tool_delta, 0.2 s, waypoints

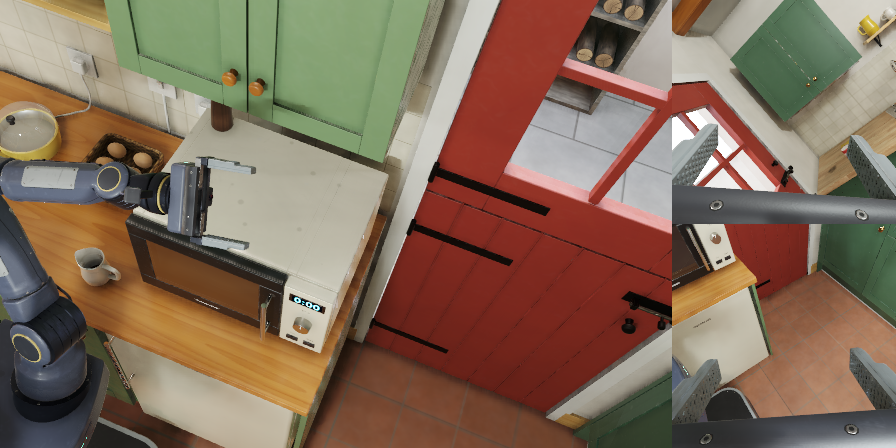R -321 973 -60, 62 64 47, 61 -1 -79, 110. L -52 790 549, 93 -23 -29, -3 72 -69, 110. Camera 2327, 10 83 55, 99 -12 0

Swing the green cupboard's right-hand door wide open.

R500500500 L477448490526485520500
